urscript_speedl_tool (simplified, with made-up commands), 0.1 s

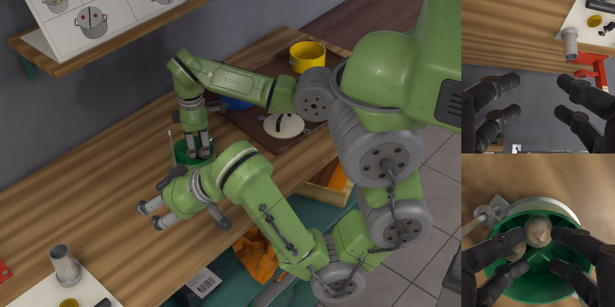R -145 936 1064, 0 100 0, 21 0 -98, 25, tips 18 -20 147, 18 20 146, -18 18 146, -18 -18 146. L -176 721 676, -63 67 41, -54 0 -84, 35, tips 18 26 147, 18 -26 146, -18 -26 146, -18 26 146. Base. Camera 997, -4 67 74, 100 6 0

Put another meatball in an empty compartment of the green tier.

right: speedl(in_tool([0.000, -0.001, 0.013, 0.00, 0.00, 0.00]), a=5)
right: rq_move(236)
right: set_thumb([0.000, 0.000, 0.000])
right: set_index([0.000, 0.000, 0.000])
right: set_middle([0.000, 0.000, 0.000])
right: set_ring([0.000, 0.000, 0.000])
left: speedl(in_tool([0.000, 0.000, 0.000, 0.00, 0.00, 0.00]), a=5)
left: rq_move(182)
left: set_thumb([0.000, 0.000, 0.000])
left: set_index([0.000, 0.000, 0.000])
left: set_middle([0.000, 0.000, 0.000])
left: set_ring([0.000, 0.000, 0.000])
set_base([0.000, 0.000, 0.00])
